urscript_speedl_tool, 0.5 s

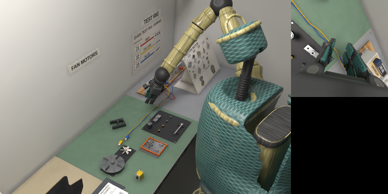R 33 1160 1573, -30 92 25, -1 -26 96, 34. Base. Camera 1276, 0 59 81, 100 -1 0

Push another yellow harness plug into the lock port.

speedl(in_tool([0.153, -0.220, 0.021, 0.18, -0.06, -0.80]), a=5)
rq_move(178)
set_base([0.000, 0.000, 0.000])
